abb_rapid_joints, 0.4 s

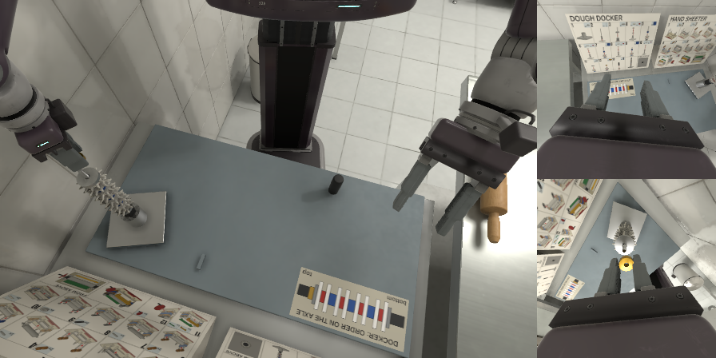R joints 31 19 68 40 0 53 -156, 446 -423 361, 0 0 -100, -82 -57 0, 25. L joints 6 6 58 80 101 26 50, 560 142 438, 63 -37 -68, -53 -85 -2, 53. Torso joints 934. Base. Camera 708 -70 849, -42 -1 -91, -3 100 1
T_ROB_R: MoveAbsJ [31.3,18.7,68.4,39.9,-0.1,52.7,-155.7], vmax, fine, tool0;
T_ROB_R: g_MoveTo 24.8;
T_ROB_L: MoveAbsJ [5.9,6.1,58.2,80.3,100.5,26.4,50.0], vmax, fine, tool0;
T_ROB_L: g_MoveTo 53.4;
Set_torso [933.6];
Set_base [0.0,0.0,0.0];

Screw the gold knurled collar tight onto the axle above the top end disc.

T_ROB_R: MoveAbsJ [31.5,23.8,64.3,39.9,-0.1,51.7,-156.0], vmax, fine, tool0;
T_ROB_R: g_MoveTo 16.9;
T_ROB_L: MoveAbsJ [5.9,5.7,59.5,79.2,100.2,26.3,50.4], vmax, fine, tool0;
Set_torso [935.2];
